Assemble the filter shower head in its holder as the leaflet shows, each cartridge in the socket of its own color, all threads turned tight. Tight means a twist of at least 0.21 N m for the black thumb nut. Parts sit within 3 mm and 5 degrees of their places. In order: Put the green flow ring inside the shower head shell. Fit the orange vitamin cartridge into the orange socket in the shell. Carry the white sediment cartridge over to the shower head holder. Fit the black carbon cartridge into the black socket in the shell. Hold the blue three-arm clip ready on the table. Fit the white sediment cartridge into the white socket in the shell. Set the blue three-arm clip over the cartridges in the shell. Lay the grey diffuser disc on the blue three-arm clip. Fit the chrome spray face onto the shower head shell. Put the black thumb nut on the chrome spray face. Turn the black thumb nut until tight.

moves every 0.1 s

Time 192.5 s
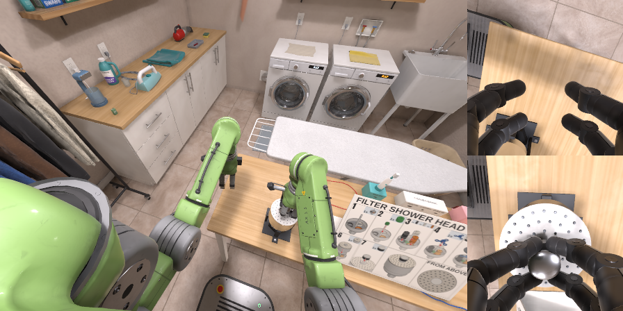C551 R551660318500600500527500596003t519490645i518509645m482509645r482490645e552620244 L497652345500600500507500600037t518526646i518473646m482475646r482525646e467613278

R500499498500551500500
R500499499501540500500
R499499499501523500500
R499498499500509500500t499508497i501487494m501486494r501514494
Rt499506498i501490496m501489496r501511496
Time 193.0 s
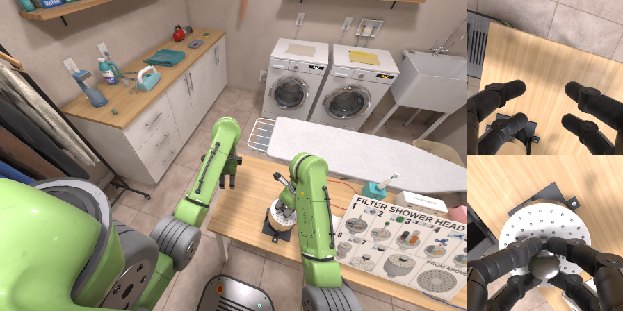C551 R551660318500600500577500564003t519490645i518509645m482509645r482490645e552623245 L497652345500600500507500600037t518526646i518473646m482475646r482525646e467613278

Rm501489495r501511495
R500499498t499507497i501490496m501488495r501512495
Ri501490496m501488495r501512495
R500499498500499500500t500503499i500495498m500494498r500506498
R500499499500498500500t500499500i500499500m500499500r500500501
R500499499500497500500i500501500m500501500r500499500
R499499499500497500500t500498500i500501500m500502500r500499500
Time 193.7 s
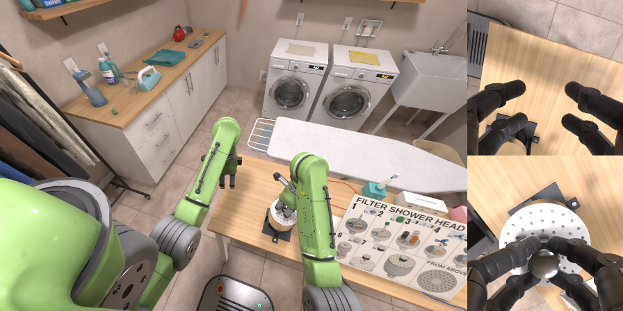C551 R551660318500600500575500566006t519489646i518510646m482510646r482488646e552623245 L497652345500600500507500600037t518526646i518473646m482475646r482525646e467613278

R499500498500489500500t500498500i500502499m500502499r500498499
R500500499500475500500t500497500i500502500m500503500r500497500
R500499499500460500500t499493500i500507500m500508500r500493500
R500499499500449500500t499492501i500507500m500510501
R500500498500442500500i500506500r500496501
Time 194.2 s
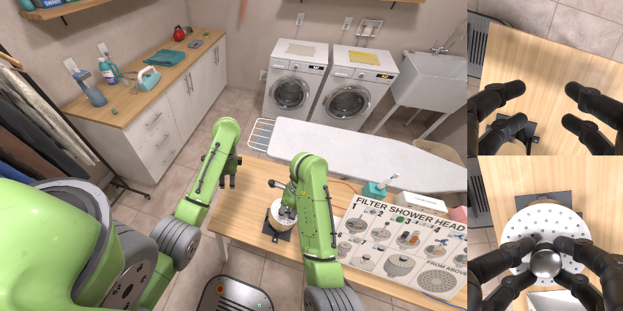C551 R551660318500600500530500595019t519482646i518517646m482517646r482483646e552620244 L497652345500600500507500600037t518526646i518473646m482475646r482525646e467613278

R500499499500440500500t500499500i500502500m500503500
R500499499500439500500t500501500m500499500
R500499499500439500500
R500500499500439500500e500496499
R500500499500440501500e500501500
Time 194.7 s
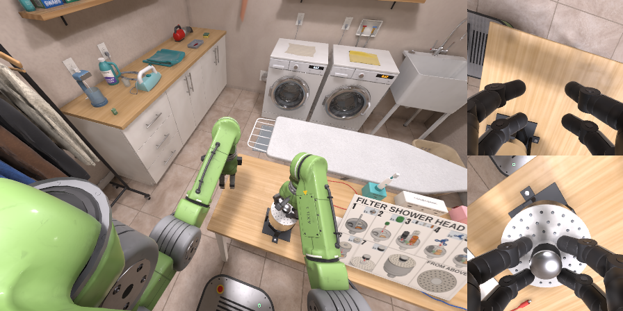C550 R551660318500600500428500569023t518481647i518519646m482519646r482481647e552616243 L497651345500600500507500600037t518526646i518473646m482475646r482525646e467613278

R500500499500440500500
R500499499501439500500e500499500
R499499499500439500500e500503501 Le500500501
R500499499500439500500
R500499499500439500500
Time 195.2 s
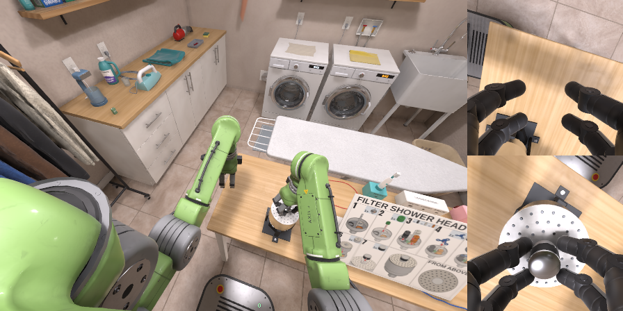C551 R551659318500600500403500477023t518481647i518519646m482519646r482481647e552615243 L497650345500600500507500600037t518526646i518473646m482475646r482525646e467612278

R500500498500440500500
R499499499501440500500
R499499499501439500500
R500499499500439500500
R500500499500439500500
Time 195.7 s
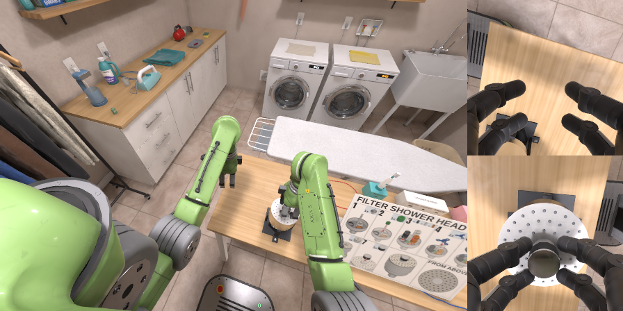C550 R551659318500600500489500401023t518481647i518519646m482519646r482481647e552611242 L497650345500600500507500600037t518526646i518473646m482475646r482525646e467612278

R500500499501439500500
R500500499501439500500
R500499499500440500500
R500499499500440500500
R500499499501439500500
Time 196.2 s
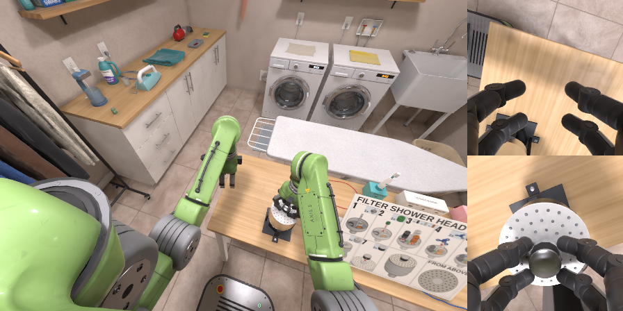C551 R551659318500600500584500446023t518481647i518519646m482519646r482481647e552611242 L497650345500600500507500600037t518526646i518473646m482475646r482525646e467612278

R500499498501439500500
R500500498500444500500
R500500499500453500500
R500499500500467500500
R500499499500485500500
